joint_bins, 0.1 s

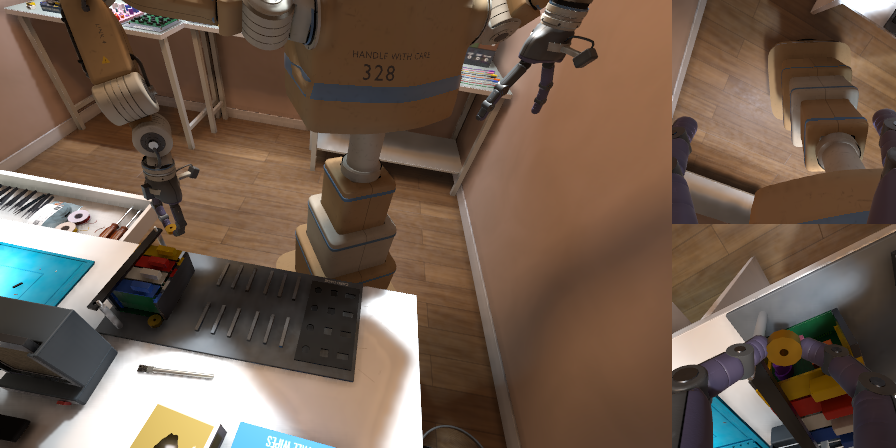R joints 56 111 -109 124 -34 -22 61, 97 -550 113, 8 -12 -99, 86 52 1, 19, tips 0 -18 146, 0 18 146. L joints 143 20 -103 119 -69 45 -78, 281 144 438, 0 0 -100, 0 -100 0, 126, tips 0 75 146, 0 -74 147. Torso joints 571. Base. Camera 682 -431 689, -61 33 -72, 38 92 11

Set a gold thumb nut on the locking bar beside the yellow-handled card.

125 137 134 128 130 140 86 9 128 128 128 128 128 128 128 128 128 128 128 128 128 255 128 128 128 128 128 128 128 128 128 128
